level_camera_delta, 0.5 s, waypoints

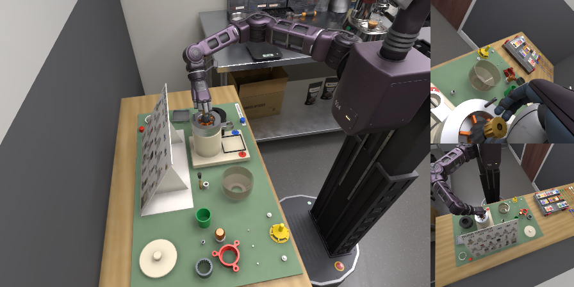R -48 623 753, -1 100 0, 27 0 -96, 30, tips 12 18 104, 20 61 106, 5 60 105, -8 34 55, -18 33 50. Base. Camera 1665, -2 73 69, 100 2 0

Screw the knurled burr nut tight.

R500500501501501500491t500504500i500494499m500496500r500500500l501500500 B500500500
